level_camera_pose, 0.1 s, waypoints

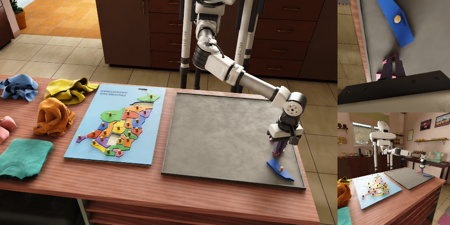R 427 818 760, 0 100 0, -99 0 -17, 9. Base. Camera 1631, 0 64 77, 100 -1 0
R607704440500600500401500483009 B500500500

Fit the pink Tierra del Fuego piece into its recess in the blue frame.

R604699443500600500401500484000 B500501500
